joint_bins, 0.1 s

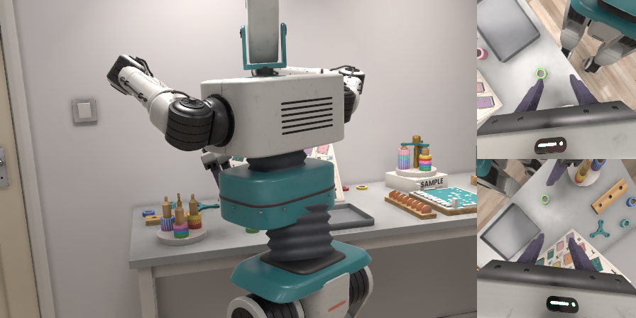R joints 107 62 -94 107 -72 94 124, 421 -274 245, -2 14 -99, 98 21 1, 64. L joints 112 0 -121 95 -44 53 104, 318 -78 122, -29 -18 -94, -56 83 1, 69. Torso joints 380. Base. Camera -773 776 509, 76 -62 -19, -63 -77 -5

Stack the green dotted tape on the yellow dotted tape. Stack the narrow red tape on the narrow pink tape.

128 144 129 131 126 129 130 128 124 116 124 120 127 116 143 132 128 128 128 128
